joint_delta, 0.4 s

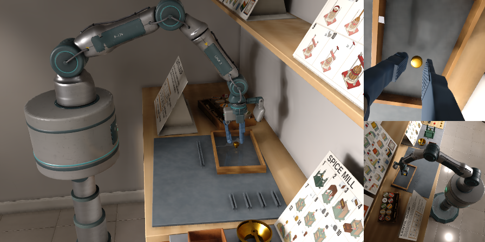R joints 4 63 81 0 31 92, 681 -42 71, 7 0 -100, 99 -9 7, 32. Torso joints 410. Base. Camera 329 -1423 847, 7 90 -43, 99 -10 -4

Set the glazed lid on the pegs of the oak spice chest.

R500519497500482500500 B500500500
